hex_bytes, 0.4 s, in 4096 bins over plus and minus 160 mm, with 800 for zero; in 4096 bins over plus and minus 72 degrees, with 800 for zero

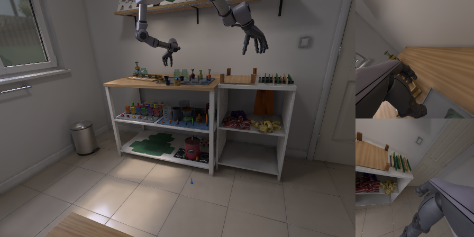R 410 76 1129, 0 100 0, 89 0 46, 96, tips 15 -12 123, 26 105 124, 5 106 125, -16 106 122, -40 102 103. L -101 208 1935, 0 100 0, 65 0 -76, 66, tips 15 -6 124, 24 -87 125, 5 -87 125, -11 -40 66, -27 -38 59. Base. Camera 1206, -2 37 93, 100 6 0

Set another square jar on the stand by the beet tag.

800800800800800800000800800800800800800800800800800800800800800800974B5E80C7FC7F99B24F4800800800800800800800800800800800800800800800800800800
